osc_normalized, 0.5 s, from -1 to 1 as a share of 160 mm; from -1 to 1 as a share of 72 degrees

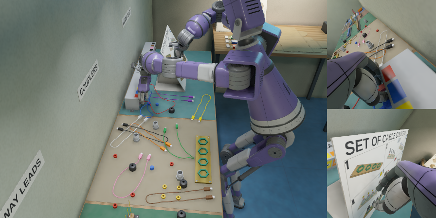R 488 -184 178, 0 0 -100, 58 -82 0, 20, tips 15 29 125, 23 65 126, 6 64 125, -10 40 66. L 577 103 53, 0 0 -100, 35 -94 0, 20, tips 13 -29 124, 23 -62 124, 7 -66 125, -10 -40 66. Base. Camera -96 1207 966, 35 -71 -60, -90 -44 -1

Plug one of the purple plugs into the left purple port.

[0.000, 0.000, 0.000, 0.000, 0.000, 0.000, 0.58, 0.000, 0.000, 0.000, 0.000, 0.000, 0.000, 0.000, 0.000, 0.000, 0.000, 0.000, 0.000, -0.105, -0.033, 0.249, 0.000, 0.000, 0.000, 0.57, 0.016, -0.010, 0.000, -0.005, 0.009, 0.007, -0.013, 0.026, 0.000, 0.000, 0.000, 0.000, 0.000, 0.000, 0.000]
